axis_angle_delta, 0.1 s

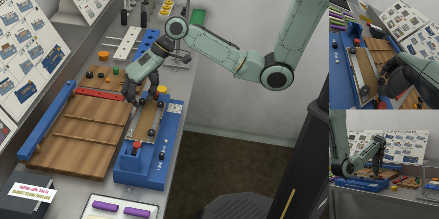R 378 347 99, 0 0 -100, 22 97 0, 33, tips 19 30 149, 31 82 150, 8 82 149, -13 48 80. Base. Camera -379 912 855, 57 -50 -65, -63 -77 4

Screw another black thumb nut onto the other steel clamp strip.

position: 0.1 0.1 -0.1; rotation: 0.00 0.00 1.00 18.8; gripper: 3.3; thumb: 0.0 0.0 0.0; index: 0.0 0.0 0.0; middle: 0.0 0.0 0.0; ring: 0.0 0.0 0.0
base: 0.0 0.0 0.0
